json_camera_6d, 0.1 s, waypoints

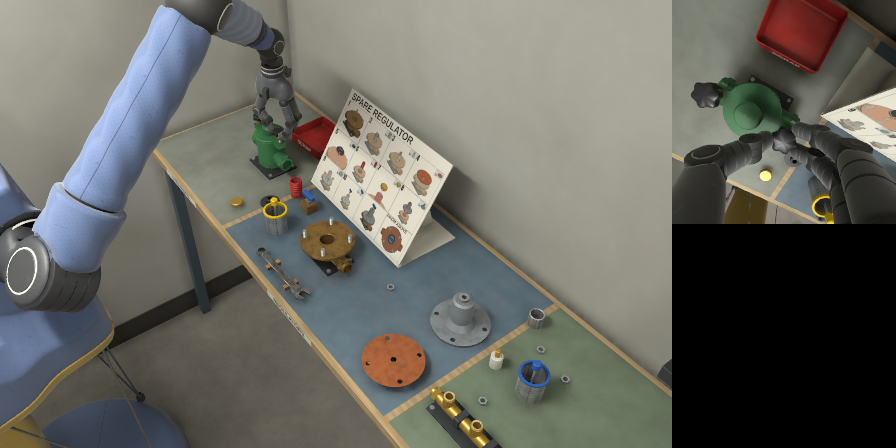R -162 -269 1862, 3 73 68, 87 31 -37, 21, tips 0 -25 175, 15 19 177, -15 19 178. Base. Camera 1233, -2 -73 -68
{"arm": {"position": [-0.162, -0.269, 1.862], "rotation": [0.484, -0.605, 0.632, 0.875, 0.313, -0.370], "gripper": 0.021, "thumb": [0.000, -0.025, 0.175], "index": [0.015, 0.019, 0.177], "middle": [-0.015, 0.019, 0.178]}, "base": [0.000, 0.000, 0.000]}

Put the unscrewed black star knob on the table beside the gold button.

{"arm": {"position": [-0.173, -0.298, 1.835], "rotation": [0.570, -0.570, 0.592, 0.821, 0.375, -0.430], "gripper": 0.007, "thumb": [0.000, 0.013, 0.155], "index": [0.015, -0.012, 0.162], "middle": [-0.015, -0.013, 0.162]}, "base": [0.000, 0.000, 0.000]}
